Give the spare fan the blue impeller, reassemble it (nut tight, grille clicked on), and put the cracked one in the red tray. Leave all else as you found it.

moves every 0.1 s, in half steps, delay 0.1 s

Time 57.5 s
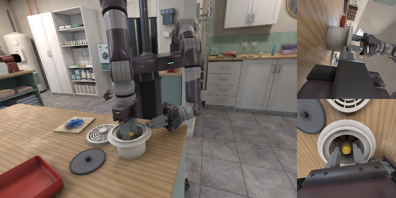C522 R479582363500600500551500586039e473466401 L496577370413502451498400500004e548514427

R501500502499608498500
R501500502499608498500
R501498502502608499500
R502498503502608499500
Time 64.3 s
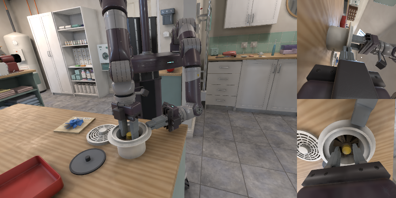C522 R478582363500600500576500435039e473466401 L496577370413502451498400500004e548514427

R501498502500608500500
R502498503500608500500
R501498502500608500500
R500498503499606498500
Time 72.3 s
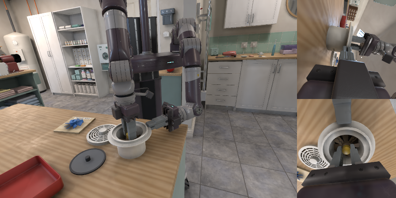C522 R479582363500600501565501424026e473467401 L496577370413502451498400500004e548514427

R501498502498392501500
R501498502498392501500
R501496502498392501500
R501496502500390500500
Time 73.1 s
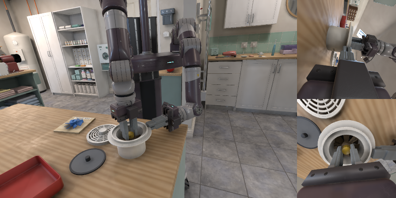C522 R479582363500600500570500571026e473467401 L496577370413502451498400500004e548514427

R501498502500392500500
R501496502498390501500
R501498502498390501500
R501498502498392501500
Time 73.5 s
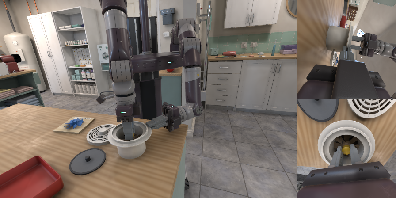C522 R479582363500600501494499600026e473467401 L496577370413502451498400500004e548514427

R501498502497392500500
R501498502498392501500
R501496502498392501500
R501498502499398498500
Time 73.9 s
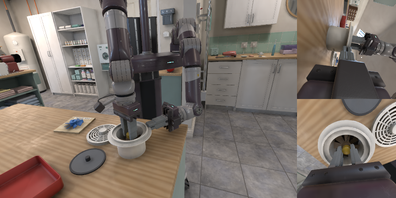C522 R479582363500600501423499564026e473467401 L496577370413502451498400500004e548514427

R501498502499436498500
hold
hold
hold
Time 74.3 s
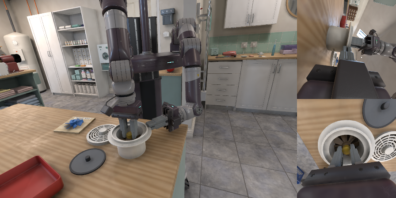C522 R479582363500600501405500530026e473467401 L496577370413502451498400500004e548514427

R501498502499502498514
R501498502499512498500
R501498502499550498500
R500498503500588500500
R500496503500604500500
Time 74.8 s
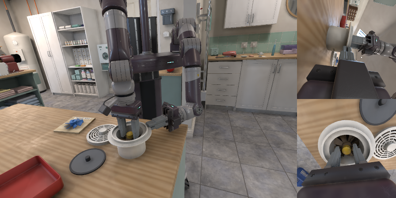C522 R479582363500600500411500546040e473467401 L496577370413502451498400500004e548514427

R501496502500606500500
R501498502500608500500
R501498502500608500500
R501498502500608500500
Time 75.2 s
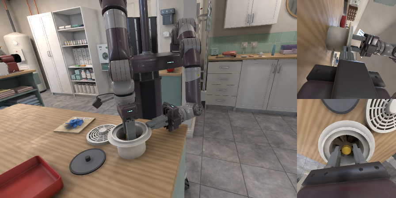C522 R478582363500600500472500596040e473467402 L496577370413502451498400500004e548514427

R501498502500608500500
R502498503500608500500
R502498503500606500500
R501498502499606498500
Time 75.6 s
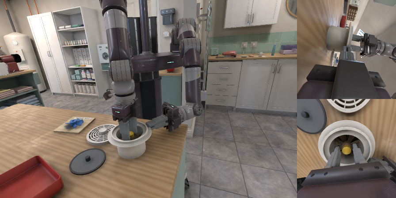C522 R479582363500600500551500586040e473467402 L496577370413502451498400500004e548514427

R501498502499608498500
R500498503502608499500
R500498503502608499500
R501498502500608500500
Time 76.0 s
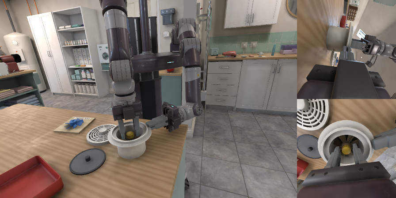C522 R479582363500600500598500522040e473467402 L496577370413502451498400500004e548514427

R501498502500608500500
R501498502499608498500
R501498502499606498500
R501498502500606500500
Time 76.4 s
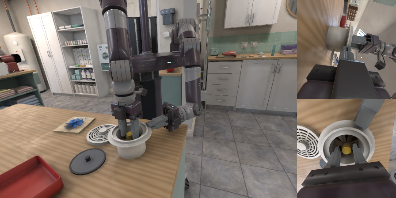C522 R479582363500600500582500443040e473467402 L496577370413502451498400500004e548514427

R501498502500608500500
R501498502500608500500
R500498503500608500500
R501498502499608498500
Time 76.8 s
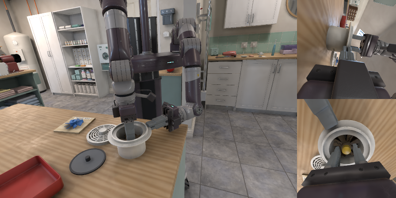C522 R479582363500600500514500401040e473467402 L496577370413502451498400500004e548514427

R501498502499608498500
R501498502500606500500
R501498502500600500460
R501498502500564500500
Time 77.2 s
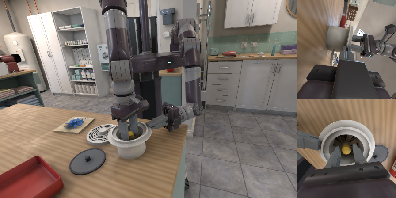C522 R479582363500600500445500416040e473467402 L496577370413502451498400500004e548514427

R500498503500518500500
R500498503500462500500
R500498503500414500500
R500498503500394500500
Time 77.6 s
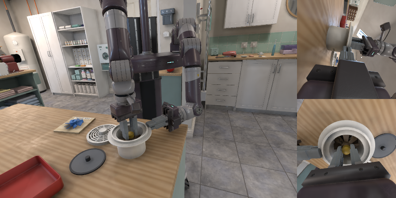C522 R479582363500600500426500433025e473467402 L496577370413502451498400500004e548514427

R500498503500390500500
R500498503500390500500
R500498503498390501500
R500498503498390501500
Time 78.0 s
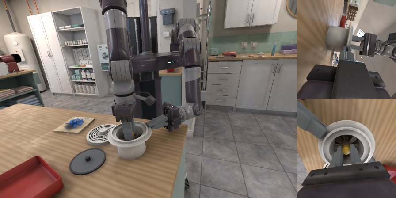C522 R479582363500600500497500400025e473467402 L496577370413502451498400500004e548514427

R500498503498390501500
R500498503498390501500
R500498503498390501500
R501498502498392501500
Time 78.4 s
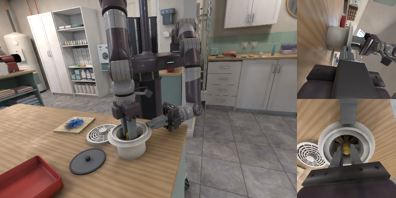C522 R479582363500600500565500424025e473467402 L496577370413502451498400500004e548514427

R501498502498392501500
R501498502498390501500
R501498502498390501500
R501498502498392501500
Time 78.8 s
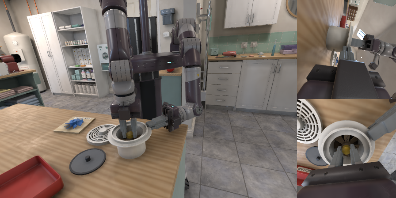C522 R479582363500600501600500497025e473467402 L496577370413502451498400500004e548514427

R501498502498392501500
R501498502498392501500
R501498502498392501500
R501498502498390501500
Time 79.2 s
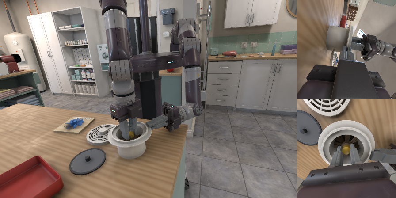C522 R479582363500600501570499571025e473467402 L496577370413502451498400500004e548514427

R501498502498390501500
R501498502497392500500
R501498502497392500500
R500498503498392501500
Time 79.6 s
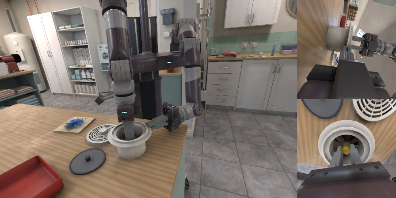C522 R479582363500600500484500599025e473467402 L496577370413502451498400500004e548514427

R501498502498392501500
R501498502500392500500
R501498502500396500500
R501496502498422501500
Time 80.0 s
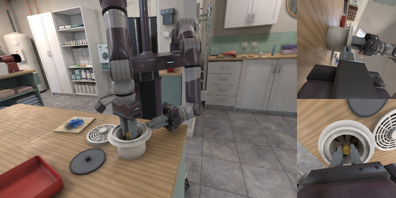C522 R479582363500600500417500555025e473467402 L496577370413502451498400500004e548514427

R501494502498452501500
R501490502500476500500
R500488503
R500492503
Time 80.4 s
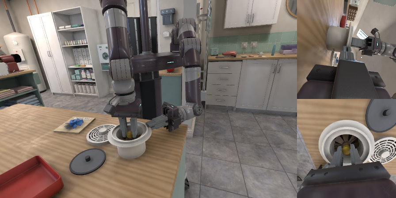C522 R479581363500600500401500516025e473466402 L496577370413502451498400500004e548514427

R501496502
hold
hold
R501490502
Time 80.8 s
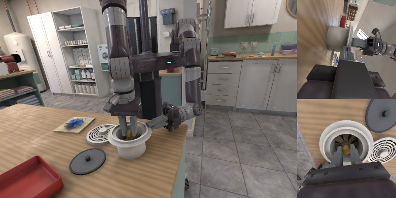C522 R479580363500600500401500516025e473465402 L496577370413502451498400500004e548514427

R500478503
R500464503
R501454504
R501458512
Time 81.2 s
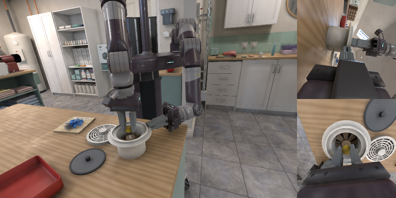C522 R478576363500600500401500516025e472462404 L496577370413502451498400500004e548514427

R500468524500502500500
R497476544500504500500
R496482564501506502500
R495488582503508500500
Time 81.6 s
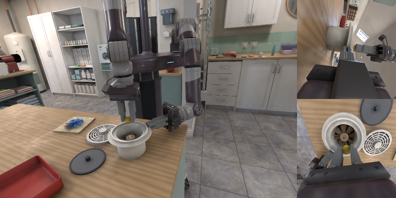C522 R478568368500600499402500518025e472455409 L496577370413502451498400500004e548514427

R494494595502508499500
R494502592500508500500
R494512585501508502500
R496526574503508500500e503500505
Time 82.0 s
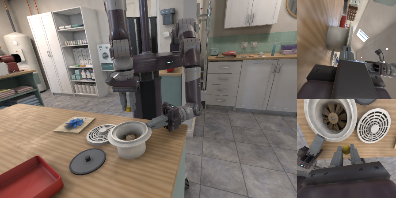C522 R477568389500600499403500524025e472447418 L496577370413502451498400500004e548514427

R497538561502508499500e506516491
R497552548500508500500e506532481
R498562538500506500500e509548474
R498566526500506500500
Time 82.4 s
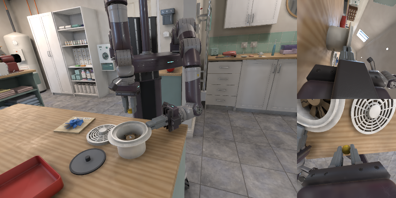C522 R476578401500600500405500530025e473451417 L496577370413502451498400500004e548514427

R499564516
R501552509500502500500
R501540504
R501528502
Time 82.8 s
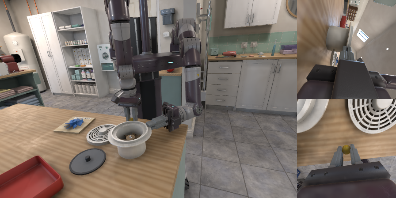C522 R476591404500600501405500532025e475463410 L496577370413502451498400499004e548514427

R500518503
R501512502
R501508502
Re494510536
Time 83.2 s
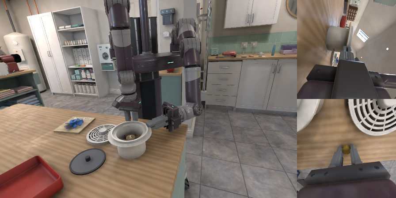C522 R476595404500600501405500532025e475468408 L496577370413502451498400499004e548514427

R501500502498502501514
Re495504531
R501498502500500500500
hold
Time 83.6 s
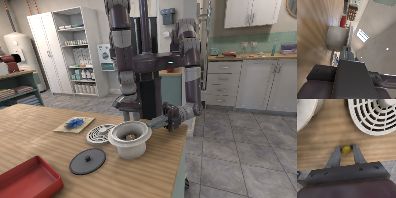C522 R476596404500600500406500533039e475469409 L496577370413502451498400500004e548514427

hold
hold
R500488503
R500476503
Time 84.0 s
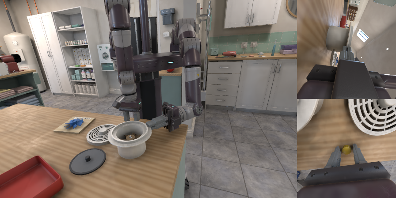C522 R476595404500600500406500533039e475469409 L496577370413502451498400500004e548514427

R501458502
R502440499500500500507
R500426497
R500424493
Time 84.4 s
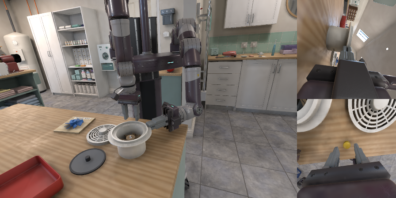C522 R476587404500600500406500533046e474460413 L496577370413502451498400500004e548514427

R502438486500502500500
R502456479
R503476466
R506490449500502500500
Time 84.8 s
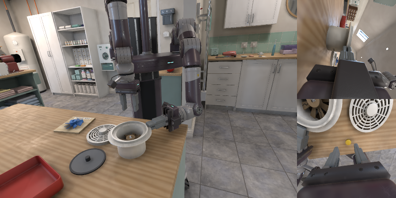C522 R476573400500600499406500534046e472449420 L496577370413502451498400500004e548514427

R506498432
R506500415500502500500
R508498404500502500500
R510498403500502500500
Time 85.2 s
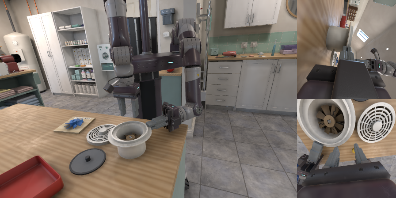C522 R477573386500600500406500535046e472452414 L496577370413502451498400500004e548514427

R509498415
R506498432497502500500
R503498456
R503498473
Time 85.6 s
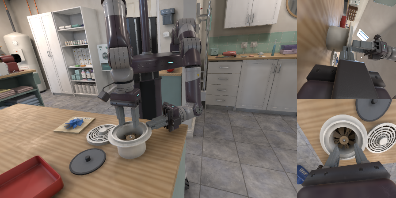C522 R478573365500600501407500537046e472459407 L496577370413502451498400499004e548514427

hold
R502498499
hold
hold
R500510503
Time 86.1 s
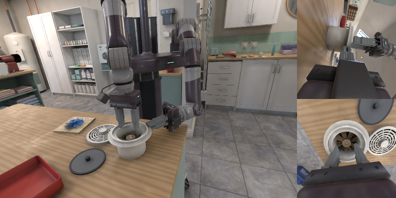C522 R479573363500600500407500537046e472460405 L496577370413502451498400500004e548514427

R500522503
R501536502500502500500
R501544502
R501538502
